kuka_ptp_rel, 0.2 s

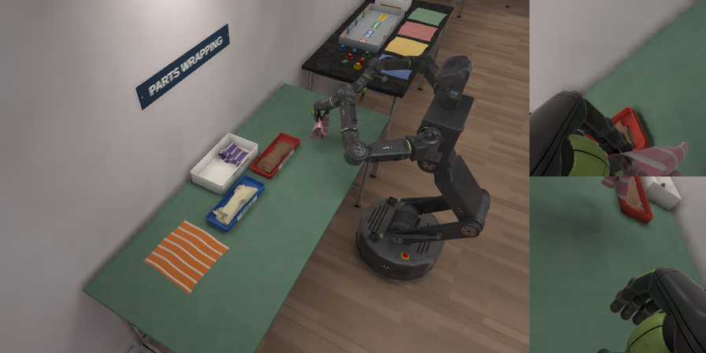R joints 88 55 -83 102 98 -59 -14, 494 -170 112, 1 0 -100, 51 86 1, 42, tips 15 18 124, 21 75 125, 4 75 125, -13 76 122, -28 78 109. L joints 88 43 -67 102 59 -87 53, 563 184 206, 8 0 -100, -100 0 -8, 0, tips 13 -36 124, 21 -51 126, 4 -51 125, -13 -47 121, -28 -49 109. Torso joints 345. Base. Camera -21 1632 1407, 37 -58 -73, -85 -53 -1

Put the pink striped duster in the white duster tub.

R: PTP_REL {A1 -0.01, A2 0.11, A3 0.02, A4 0.08, A5 0.04, A6 0.02, A7 -0.04}
R: GRIP(42.0)
L: PTP_REL {A1 0.04, A2 -0.05, A3 -0.01, A4 0.08, A5 -0.02, A6 -0.09, A7 0.08}
SET_base({forward 14.0, left 43.5, turn_left 0.00})
